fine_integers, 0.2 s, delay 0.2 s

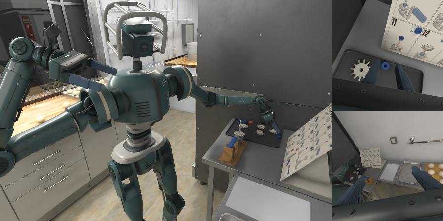R 231 -243 553, 67 64 -37, 67 -74 -8, 110. L 415 707 62, 58 17 -79, 30 -95 2, 36. Base. Camera 721 -463 677, -68 60 -41, 68 73 -5
23063,-24278,55304,-21432,-7517,-14040,11000,41460,70666,6180,-28696,-4506,-9748,3582,0,0,0

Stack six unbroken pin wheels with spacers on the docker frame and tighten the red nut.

23013,-24296,55281,-21427,-7518,-14038,11000,42297,71177,5949,-28532,-4661,-9768,3582,-13,3,0
